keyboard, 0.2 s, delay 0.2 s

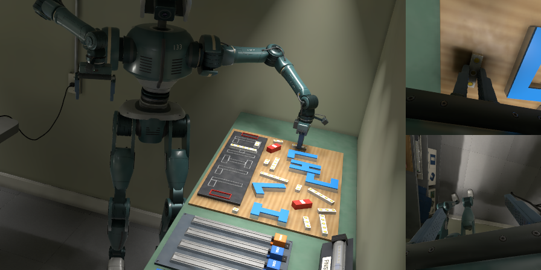R -309 689 1725, 0 100 0, -99 0 -17, 110. L 555 949 2067, 0 100 2, -33 2 -94, 17. Base. Camera 977, 5 42 91, 99 -12 0

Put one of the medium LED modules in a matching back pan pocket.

L> a4 r18 s3 e1 x6
